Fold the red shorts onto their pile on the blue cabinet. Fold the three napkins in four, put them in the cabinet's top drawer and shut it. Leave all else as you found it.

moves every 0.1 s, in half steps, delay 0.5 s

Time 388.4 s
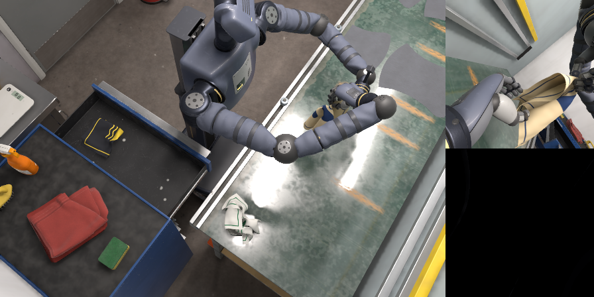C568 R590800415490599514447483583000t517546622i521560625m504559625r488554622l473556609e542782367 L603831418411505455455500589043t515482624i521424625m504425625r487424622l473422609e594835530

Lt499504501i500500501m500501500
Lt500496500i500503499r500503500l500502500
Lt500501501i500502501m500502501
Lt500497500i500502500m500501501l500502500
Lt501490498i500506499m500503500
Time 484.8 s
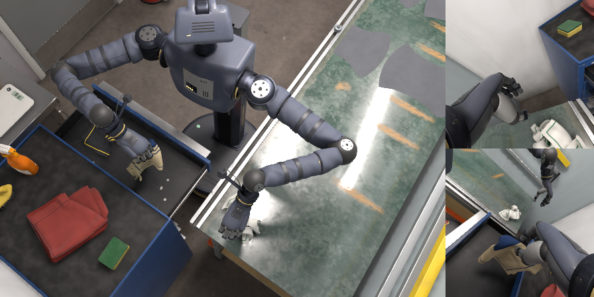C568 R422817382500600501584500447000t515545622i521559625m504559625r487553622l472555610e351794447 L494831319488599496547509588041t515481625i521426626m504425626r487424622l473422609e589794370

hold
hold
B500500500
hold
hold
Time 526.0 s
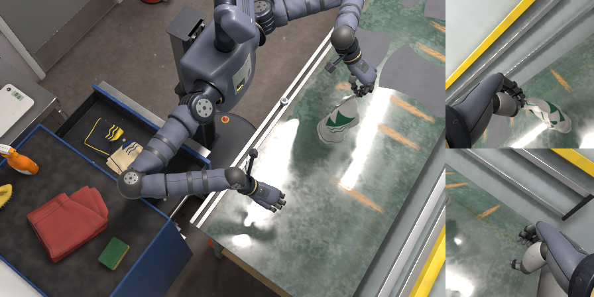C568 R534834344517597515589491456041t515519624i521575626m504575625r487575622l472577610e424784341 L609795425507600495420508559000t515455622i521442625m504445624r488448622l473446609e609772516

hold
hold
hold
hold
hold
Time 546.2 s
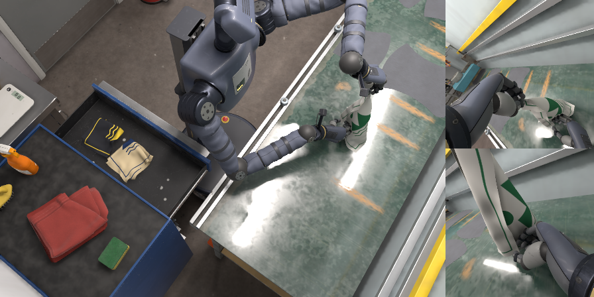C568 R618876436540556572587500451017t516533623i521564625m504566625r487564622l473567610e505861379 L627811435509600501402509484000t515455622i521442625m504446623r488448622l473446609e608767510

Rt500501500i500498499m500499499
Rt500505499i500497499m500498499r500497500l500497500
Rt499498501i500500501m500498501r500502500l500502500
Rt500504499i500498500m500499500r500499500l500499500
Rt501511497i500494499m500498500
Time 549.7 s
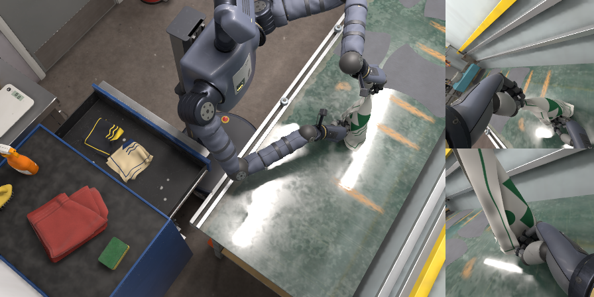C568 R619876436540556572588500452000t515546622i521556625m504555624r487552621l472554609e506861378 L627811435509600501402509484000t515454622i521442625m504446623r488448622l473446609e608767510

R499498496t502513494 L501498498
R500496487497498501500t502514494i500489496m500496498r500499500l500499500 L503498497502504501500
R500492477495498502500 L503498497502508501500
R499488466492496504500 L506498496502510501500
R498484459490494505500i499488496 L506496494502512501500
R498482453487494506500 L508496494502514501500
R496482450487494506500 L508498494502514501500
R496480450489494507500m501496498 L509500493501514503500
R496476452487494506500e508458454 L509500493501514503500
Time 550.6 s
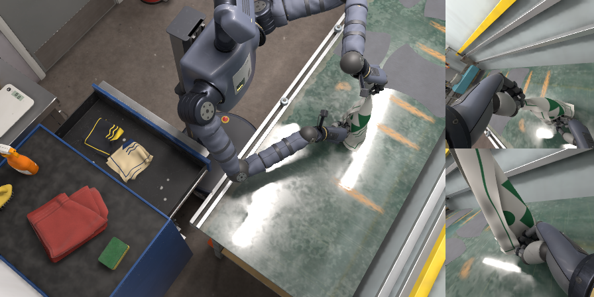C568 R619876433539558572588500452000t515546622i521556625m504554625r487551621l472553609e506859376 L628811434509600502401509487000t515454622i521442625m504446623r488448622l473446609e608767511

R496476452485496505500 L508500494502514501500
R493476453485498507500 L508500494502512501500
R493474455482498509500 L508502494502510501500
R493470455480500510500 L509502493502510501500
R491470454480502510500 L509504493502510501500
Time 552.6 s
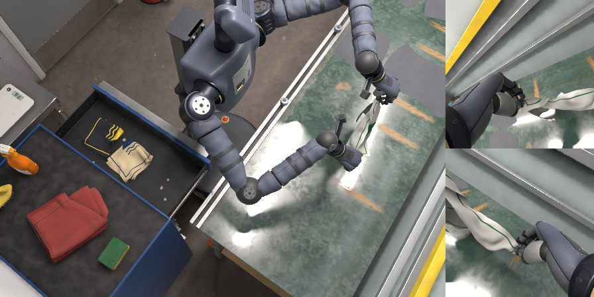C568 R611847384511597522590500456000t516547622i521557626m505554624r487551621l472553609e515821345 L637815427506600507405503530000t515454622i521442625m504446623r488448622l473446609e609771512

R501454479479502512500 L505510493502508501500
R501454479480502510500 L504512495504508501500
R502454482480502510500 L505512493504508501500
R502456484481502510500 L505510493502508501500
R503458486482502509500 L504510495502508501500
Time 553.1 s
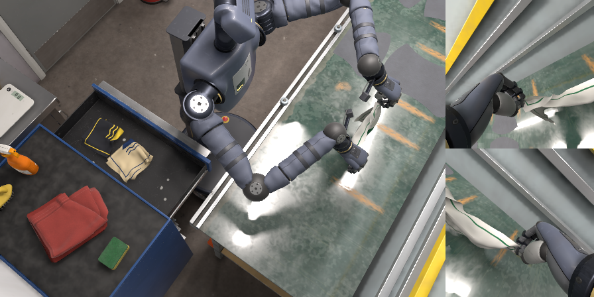C568 R610836377502600504589500454000t516547622i521557626m505554624r487551621l472553609e521811345 L639817425507599509407503538000t515454622i521442625m504446623r488448622l473446609e609771512

R501466490485502507500 L503510497500506500500
R502474494490502505500 L501508496500506500500
R501482496492500504500 L501504498
Re500488500
hold
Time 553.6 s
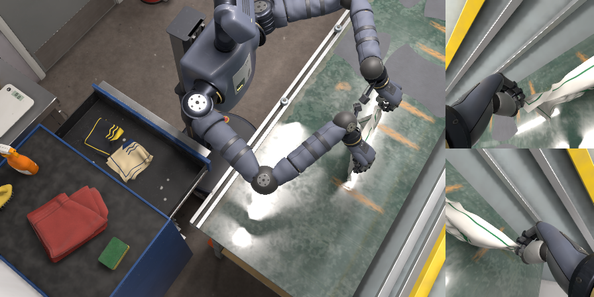C568 R610824371492599486588501453000t516547622i522557626m505554624r487551621l472553609e527800348 L640820423506599511411500545000t515454622i521442625m504446623r488448622l473446609e610773510

hold
hold
hold
hold
hold
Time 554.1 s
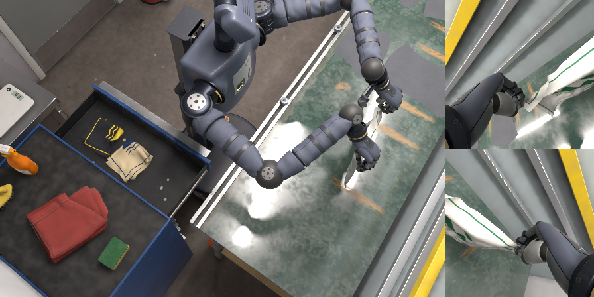C568 R610818368487596477588500452000t516547622i522557626m505554624r487551621l472553609e529794350 L640822423506599512413500548000t515454622i521442625m504446623r488448622l473446609e610774510

hold
hold
hold
hold
hold
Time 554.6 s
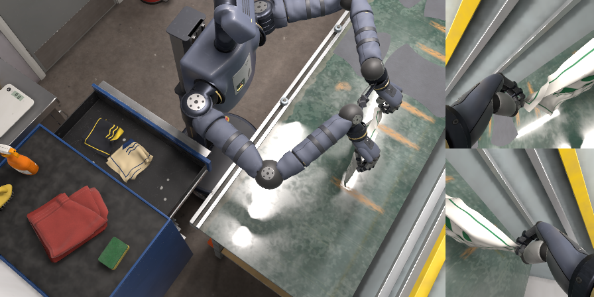C568 R610818368487596477588500452000t516547622i522557626m505554624r487551621l472553609e529794350 L640822423507599512412500548000t515454622i521442625m504446623r488448622l473446609e610774510

hold
R504504495503500499500 L504506499499500502500
R505512491506500496500 L511516500495500502500
R507520487510500495500 L515526499490500505500
R508528488511500493500 L515532501490500505500
R506538494508500496500 L508540501492500504500
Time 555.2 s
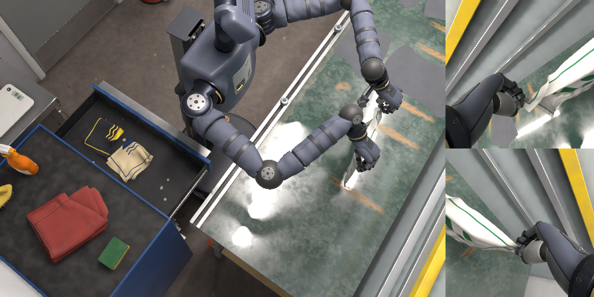C568 R610818368487596477588500452000t516547622i522557626m505554624r487551621l472553609e529794350 L640822423507599512412500548000t515454622i521442625m504446623r488448622l473446609e610774510

R498542499 L500544500
R487536506501500498500 L487536506e500510511
R474524514 L474524514e498502516
R461516520 L463514521
R455516525 L455516525
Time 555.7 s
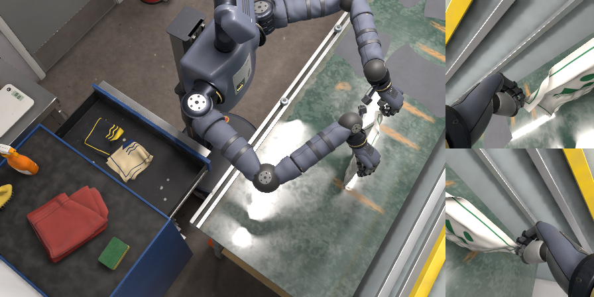C568 R612823366491598484588500452000t516547622i522557626m505554624r487551621l472553609e527797348 L643828422503600505412500548000t515454621i521442625m504446623r488448622l473446609e610778512

R458520523e483508488 L457520525
R460522522 L460522522
R464524519 L464524519
R465526520 L466526518
R466528518 L465528520
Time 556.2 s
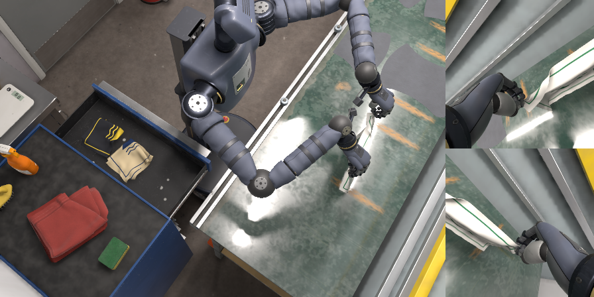C568 R606831369492598484588499452000t516547622i522557626m505554624r487551621l472553609e523803346 L637836426503600504413500548000t515454621i521442625m504446623r488448622l473446609e611781516

R466530518 L466530518
R468532518 L468532518e498506512
R469532517501500503500 L469532517
R469532517 L469530517
R468532518 L468532518
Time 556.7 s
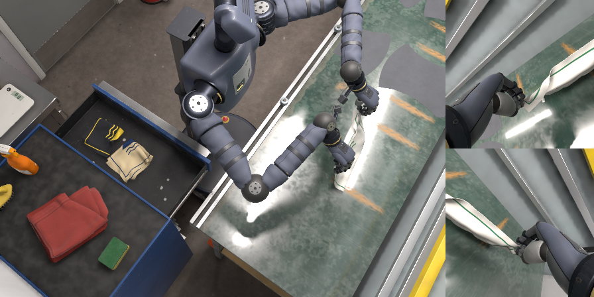C568 R597837375492598484588499452000t516547622i522557626m505554624r487551621l472553609e519807343 L628842431503600504412500548000t515454621i521442625m504446623r488448622l473446609e610784522

R468532518 L468532518
R468530518 L468532518
R469530517 L469530517
R468532518 L467532516
R468532518e488514498 L467532516
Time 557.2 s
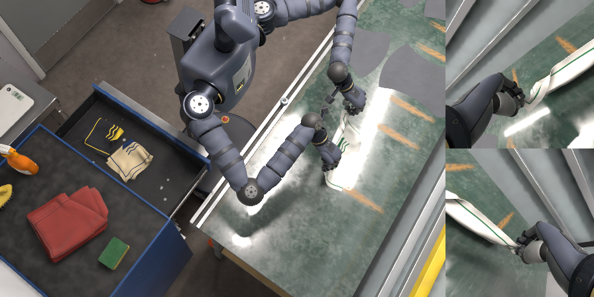C568 R587846380491598485588500452000t516547622i522557626m505554624r487551621l472553609e515813341 L618851436503600504413500548000t515454621i521442625m504446623r488448622l473446609e609787525

R469532517 L469532517
R472530513 L473530516
R476528513 L476528515
R481522510 L481522510e500508500
R487514508 L487516506e501500496
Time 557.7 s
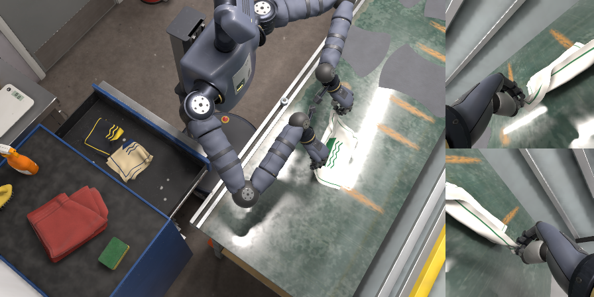C568 R578855385491598485588500452000t516547622i522557626m505554624r487551621l472553609e511819341 L609860441503600505412500548000t515454621i521442625m504446623r488448622l473446609e609792527

R492508504 L494508504e500502500
L497502501
hold
hold
hold
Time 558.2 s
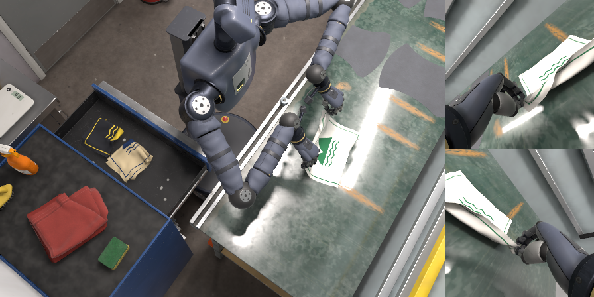C568 R572862388491598485588500452000t516547622i522557626m505554624r487551621l472553609e508823341 L603867444503600505413500548000t515454621i521442625m504446623r488448622l473446609e609796527

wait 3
R497500503 L497500501499500502500
R492500504501500503500 L494500504501500503500
R487502506502500505500 L492500506502500505500
R484502509504502508500 L489500507502500505500
R483500511506500508500 L487500508504500506500
R481500512505500510500 L484500509506500508500
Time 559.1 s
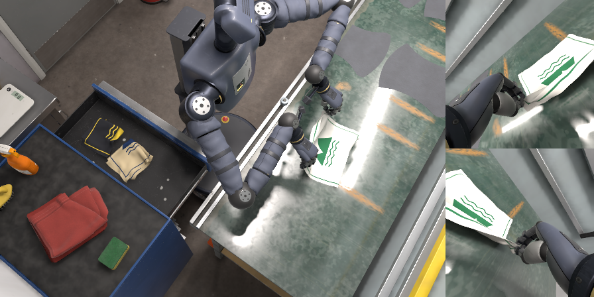C568 R571863389491598485588500452000t516547622i522557626m505554624r487551621l472553609e508824341 L603868445503600505413500548000t515454621i521442625m504446623r488448622l473446609e609797527

R479502512505500510500e503492499 L484500509504500508500
R481502512505500510500e504486495 L483500511504500508500
R481502510506500508500e502486494 L483502511506500508500
R481502512506500508500e503488497 L484500509504500508500
R479502512505500510500e505488498 L485500507504500508500
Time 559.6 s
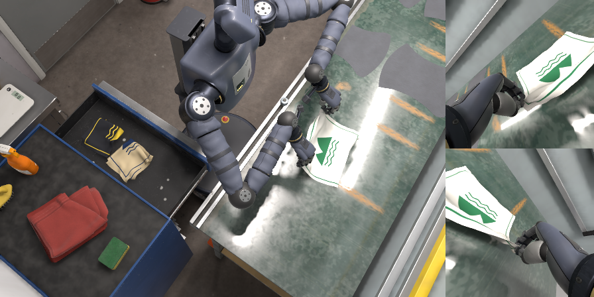C568 R568863390487598487587505452000t516547622i522557626m505554624r487551621l472553609e508824342 L600868446499600506413496548000t515454621i521442625m504446623r488448622l473446609e609796528

R479500512505500510500e505486498 L484500509504500508500
R481500510505500510500e505486498 L484502509504500506500
R484502509506500508500e503486497 L487500508504500506500
R487502508504500506500e503486497 L490500505502500505500
R492500506502500505500e505486498 L494500504502500505500
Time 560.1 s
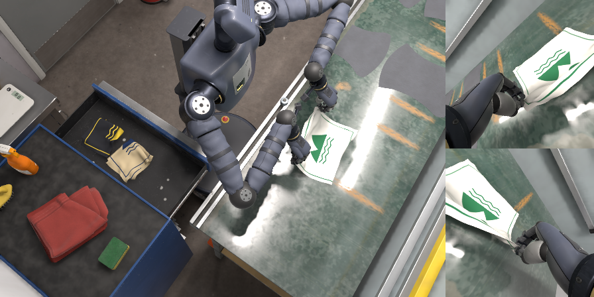C568 R562864394478597492586516452000t516547622i522557626m505554624r487551621l472553609e509822341 L595868449491599511413487548000t515454621i521442625m504446623r488448622l473446609e608796529

R495500502e504492499
hold
hold
L498500499
hold
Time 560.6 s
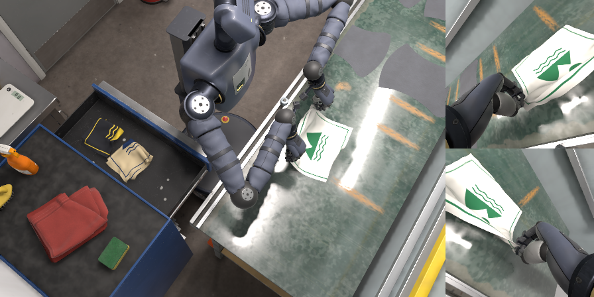C568 R557864397470595497585525453000t516547622i522557626m505554624r487551621l472553609e510818340 L592868451485598514414480547000t515454621i521442625m504446623r488448622l473446609e608795529

hold
hold
R505492498499500497500e503490499 L503492499499500497500
R509484493498500495500e504474495 L505484498
R515474488496500492500e507458492 L508476494497500497500
R520466486494500492500 L513470494498500495500
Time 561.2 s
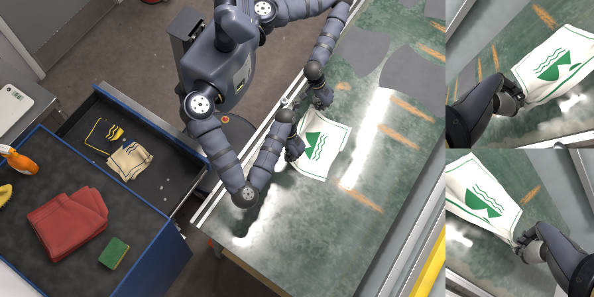C568 R556864397469595497585526453000t516547622i522557626m505554624r487551621l472553609e510817340 L591868452484598515414479547000t515454621i521442625m504446623r488448622l473446609e608795529

R525462483495500490500 L516462491496500492500
R528458482495500490500 L519460490496500492500
R530458481494500492500 L522458486498500495500
R532458482496500492500 L526458486498500495500
R532458482496500492500 L531458485498500495500e499474502
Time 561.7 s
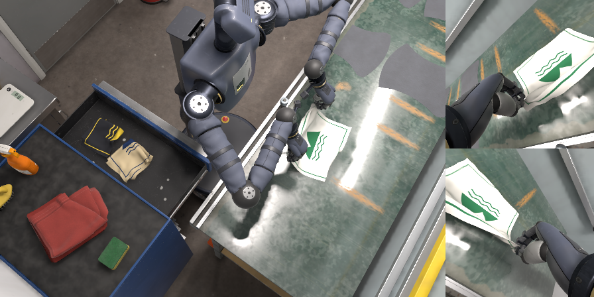C568 R559860395473596495586521453000t516547622i522557626m505554624r487551621l472553609e511812339 L592864451486598513414481548000t515454621i521442625m504446623r488448622l473446609e608794530

R532458482496500494500 L533460484498500495500
R535460480498500495500 L535460480498500495500
R535460480498500495500 L535460478498500495500
R535460480498500495500 L537460479496500494500
R534462482498500495500 L536460481496500494500
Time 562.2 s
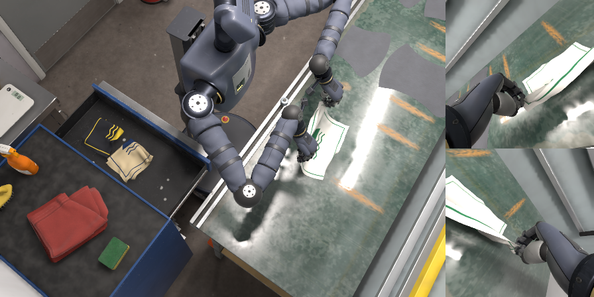C568 R568849390481598491587512452000t516547622i522557626m505554624r487551621l472553609e512805338 L599853447492599510413488548000t515454621i521442625m504446623r488448622l473446609e608789530

R536462481498500495500e508472503 L536462481498500495500
R536460481498500495500 L535462478e501478490
R535460478498500495500 L535460478497500497500
R535460478 L537460479498500495500
R537462479499500497500 L536462481
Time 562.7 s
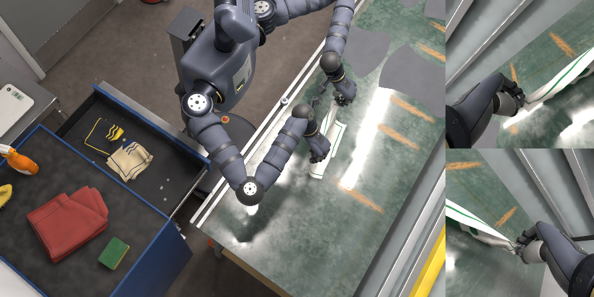C568 R577838385485598488587507452000t516547622i522557626m505554624r487551621l472553609e514799338 L609842442497600508413493548000t515454621i521442625m504446623r488448622l473446609e608784529

R539464480497500497500 L537462479499500497500
R539466480498500495500 L539466480497500497500
R540470478 L540470478497500497500
R540474476499500497500 L542474477
R542478477 L542478477499500497500
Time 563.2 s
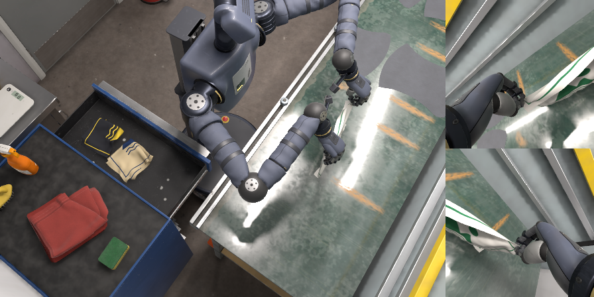C568 R587827379489598487588503452000t516547622i522557626m505554624r487551621l472553609e516792339 L619832436500600506413497548000t515454621i521442625m504446623r488448622l473446609e608779527

R545482475 L545482475e502488475
R545484475 L547484476
R543486475 L545486475
R540488478499500497500 L540490478
R531492483 L529494483
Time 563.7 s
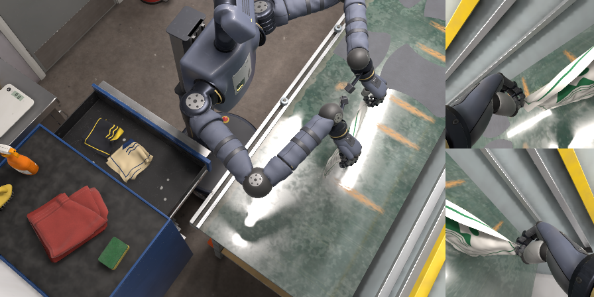C568 R598819373491598485588501452000t516547622i522557626m505554624r487551621l472553609e519788341 L630824430502600504413500549000t515454621i521442625m504446623r488448622l473446609e609777522

R521496488 L521496488
R511498493l501499500 L511498493
L503498499
hold
hold
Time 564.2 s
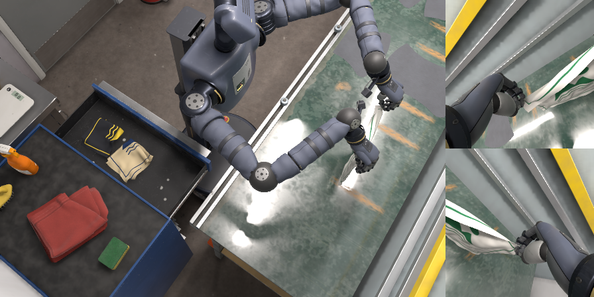C568 R610815367491598485588500452000t516547622i522557626m505554624r487551621l472553609e524786345 L642820424502600504413500548000t515454621i521442625m504446623r488448622l473446609e610775515

hold
hold
hold
hold
hold
